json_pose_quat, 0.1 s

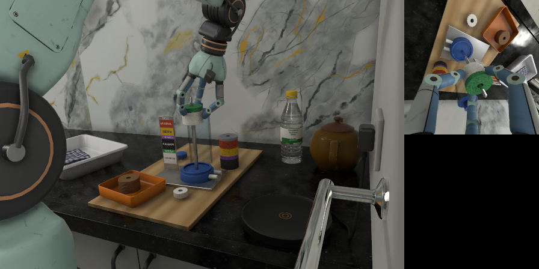R 519 -115 206, 12 33 -94, 33 88 35, 48, tips 0 -23 147, 32 19 148, -32 19 148. Base. Camera -265 -252 369, 95 16 -28, 14 -99 -7
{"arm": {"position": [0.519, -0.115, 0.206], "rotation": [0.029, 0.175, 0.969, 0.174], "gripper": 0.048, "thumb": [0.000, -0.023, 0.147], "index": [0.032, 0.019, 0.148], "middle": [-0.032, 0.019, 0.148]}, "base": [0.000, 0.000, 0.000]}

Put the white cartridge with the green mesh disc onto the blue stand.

{"arm": {"position": [0.519, -0.115, 0.182], "rotation": [0.028, 0.175, 0.969, 0.174], "gripper": 0.033, "index": [0.021, 0.018, 0.146], "middle": [-0.022, 0.018, 0.146]}}
